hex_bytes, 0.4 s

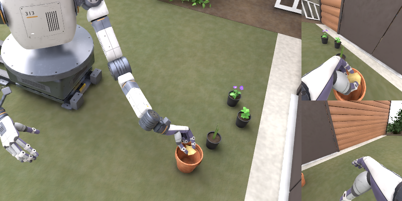R -351 939 606, 73 68 3, 20 -18 -96, 96, tips 15 -12 123, 21 106 124, 4 106 125, -13 107 122, -28 104 102. L 246 1118 724, 50 60 -62, -78 0 -62, 16, tips 15 -24 124, 15 -65 126, 7 -44 69, -10 -41 61, -22 -41 55. Base. Camera 1264, 5 75 66, 100 -7 0

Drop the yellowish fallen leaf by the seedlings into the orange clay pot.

8008008008008008000008008008008008008008008008008008008008008008009207916F780282A8049FD7FE8E18028006E88038018008148018028157FC800814800800800
